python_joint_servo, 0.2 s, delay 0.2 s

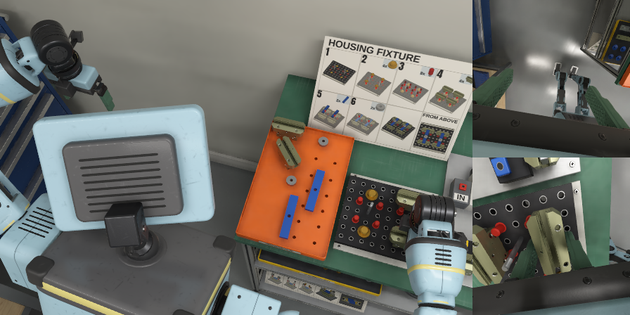R joints 119 86 -88 98 91 -92 -81, 427 -548 70, 0 1 -100, -100 -4 0, 41. L joints 8 134 51 99 135 -101 41, 414 292 361, 0 0 -100, 0 -100 0, 110. Torso joints 384. Base. Camera -37 -343 1294, 40 22 -89, 35 -93 -8
right.servo_j([2.072, 1.504, -1.533, 1.710, 1.582, -1.608, -1.409])
right.gripper.move(0.041)
left.servo_j([0.133, 2.347, 0.889, 1.726, 2.351, -1.758, 0.721])
left.gripper.move(0.110)
torso.move(0.384)
base.move(0.000, 0.000, 0.000)

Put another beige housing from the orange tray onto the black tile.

right.servo_j([2.058, 1.506, -1.538, 1.714, 1.579, -1.588, -1.407])
right.gripper.move(0.001)
